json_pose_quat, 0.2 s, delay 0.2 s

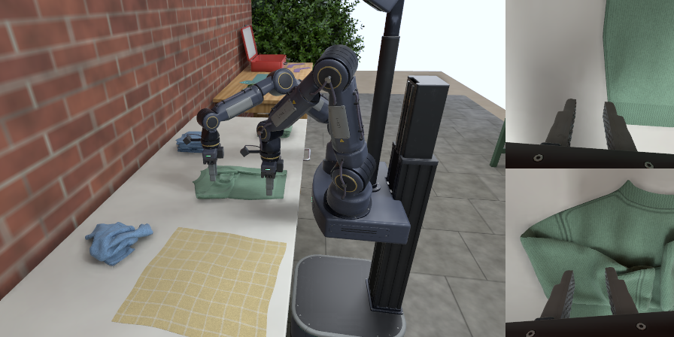R 555 75 863, 0 0 -100, 14 -99 0, 34. L 329 144 860, 1 1 -100, 1 -100 -1, 30. Base. Camera 196 1135 1457, 17 -87 -46, -98 -18 -3
{"right": {"position": [0.555, 0.075, 0.863], "rotation": [0.001, -0.998, -0.070, 0.002], "gripper": 0.034}, "left": {"position": [0.329, 0.144, 0.860], "rotation": [0.003, -1.000, -0.003, -0.004], "gripper": 0.030}, "base": [0.000, 0.000, 0.000]}

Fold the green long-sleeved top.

{"right": {"position": [0.567, 0.134, 0.849], "rotation": [0.000, -0.997, -0.081, 0.001]}, "left": {"position": [0.317, 0.113, 0.844], "rotation": [0.002, -1.000, -0.003, -0.003]}}
